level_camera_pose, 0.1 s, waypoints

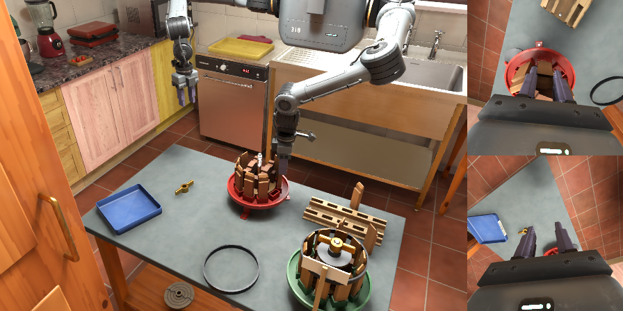R -188 629 1277, 0 100 0, 72 0 69, 40. L 181 764 1007, 1 100 -1, -19 0 -98, 33. Base. Camera 1731, 0 58 82, 100 0 0
R453657569500600500572500569040 L545691502501600499481500402033 B500500500

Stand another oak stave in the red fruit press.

R453657569500600500573499568040 L545691502500600499482499402043
